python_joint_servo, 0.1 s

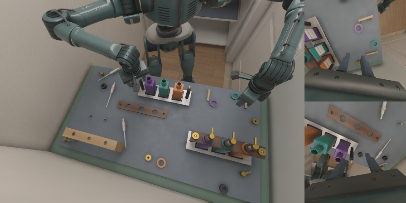R joints 116 55 -112 114 -71 91 40, 380 -244 189, -15 -4 -99, 26 -96 0, 60. L joints 110 27 -116 73 112 -80 76, 560 180 180, 0 1 -100, -60 80 0, 32. Torso joints 427. Base. Camera 756 -176 783, -40 -2 -91, 16 98 -9
right.servo_j([2.024, 0.959, -1.947, 1.994, -1.234, 1.586, 0.704])
right.gripper.move(0.060)
left.servo_j([1.921, 0.475, -2.023, 1.273, 1.953, -1.405, 1.334])
left.gripper.move(0.032)
torso.move(0.427)
base.move(0.000, 0.000, 0.000)

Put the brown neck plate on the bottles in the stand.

right.servo_j([1.976, 0.932, -1.977, 1.927, -1.332, 1.513, 0.373])
right.gripper.move(0.063)
